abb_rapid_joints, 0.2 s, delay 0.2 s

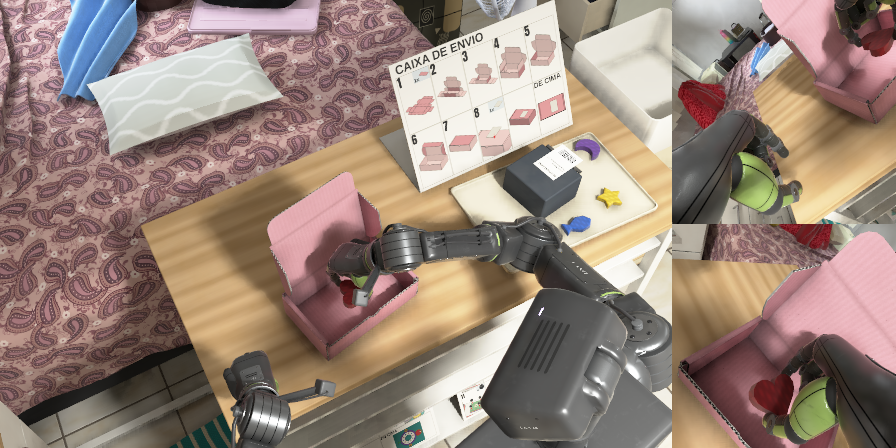R joints 65 20 -58 106 42 -95 48, 501 -18 106, -1 -2 -100, 95 31 -1, 30, tips 15 15 124, 15 75 125, 6 45 63, -10 42 56, -22 42 51. L joints 44 66 -32 133 59 -76 37, 432 231 134, 13 -5 -99, -94 31 -14, 18, tips 15 -24 124, 15 -70 126, 7 -43 74, -10 -40 66, -21 -40 59. Torso joints 335. Base. Camera -99 410 1347, 48 -33 -81, -62 -78 -5
T_ROB_R: MoveAbsJ [65.2,20.1,-57.9,106.3,41.6,-95.2,48.3], vmax, fine, tool0;
T_ROB_R: g_MoveTo 29.7;
T_ROB_R: Set_thumb [14.8,15.2,124.5];
T_ROB_R: Set_index [14.5,74.7,125.1];
T_ROB_R: Set_middle [6.3,45.3,62.6];
T_ROB_R: Set_ring [-10.4,42.3,56.1];
T_ROB_R: Set_little [-21.9,41.6,50.8];
T_ROB_L: MoveAbsJ [43.9,65.8,-31.8,133.3,59.3,-76.2,37.5], vmax, fine, tool0;
T_ROB_L: g_MoveTo 17.7;
T_ROB_L: Set_thumb [15.0,-23.9,124.4];
T_ROB_L: Set_index [15.2,-69.9,125.8];
T_ROB_L: Set_middle [6.7,-43.3,73.9];
T_ROB_L: Set_ring [-9.8,-40.0,66.1];
T_ROB_L: Set_little [-21.4,-39.6,59.1];
Set_torso [334.7];
Set_base [0.0,0.0,0.0];

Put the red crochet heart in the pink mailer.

T_ROB_R: MoveAbsJ [62.2,13.7,-64.5,96.5,34.3,-86.6,49.6], vmax, fine, tool0;
T_ROB_R: g_MoveTo 14.2;
T_ROB_R: Set_thumb [15.4,30.3,122.5];
T_ROB_R: Set_index [16.3,59.6,122.4];
T_ROB_R: Set_middle [6.3,44.5,63.0];
T_ROB_R: Set_ring [-10.6,42.5,56.0];
T_ROB_R: Set_little [-21.2,40.8,51.3];
T_ROB_L: MoveAbsJ [44.1,65.6,-31.9,133.4,59.3,-76.5,37.6], vmax, fine, tool0;
T_ROB_L: Set_thumb [14.9,-23.7,124.4];
T_ROB_L: Set_index [15.1,-69.9,125.8];
T_ROB_L: Set_middle [6.6,-43.8,73.7];
T_ROB_L: Set_ring [-9.9,-40.7,65.9];
T_ROB_L: Set_little [-20.8,-39.6,58.3];
Set_base [0.0,-0.1,0.0];
